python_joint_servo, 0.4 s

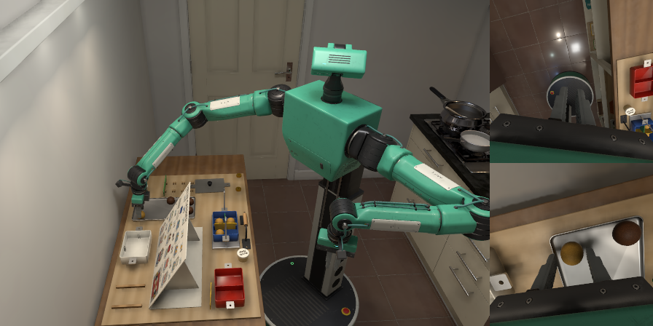R joints 69 47 -99 57 -93 58 -130, 680 -501 47, 7 -6 -100, -60 -80 1, 47. L joints 110 80 -109 125 93 -89 77, 438 400 342, 0 0 -100, 55 -83 0, 14. Torso joints 827. Base. Camera 1185 878 1308, -52 -64 -57, -78 62 2
right.servo_j([1.207, 0.819, -1.730, 0.988, -1.632, 1.021, -2.271])
right.gripper.move(0.047)
left.servo_j([1.918, 1.405, -1.902, 2.176, 1.626, -1.546, 1.349])
left.gripper.move(0.014)
torso.move(0.827)
base.move(0.000, 0.000, 0.000)

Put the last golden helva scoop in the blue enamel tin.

right.servo_j([1.188, 0.804, -1.728, 0.962, -1.630, 1.002, -2.279])
